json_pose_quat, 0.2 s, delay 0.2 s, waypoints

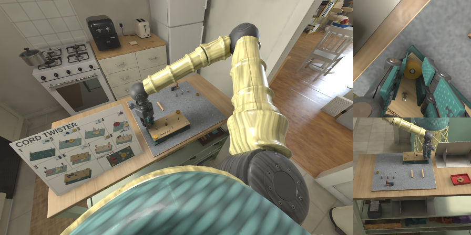R 591 -186 989, -1 0 -100, 39 -92 0, 25. Base. Head -36 50. Camera 112 -47 1595, 52 -38 -76, -59 -81 0
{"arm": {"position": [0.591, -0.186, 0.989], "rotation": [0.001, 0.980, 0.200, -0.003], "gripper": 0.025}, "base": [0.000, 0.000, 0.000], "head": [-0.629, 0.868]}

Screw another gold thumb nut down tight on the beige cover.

{"arm": {"position": [0.593, -0.186, 0.990], "rotation": [0.002, 0.979, -0.204, -0.001], "gripper": 0.000}}
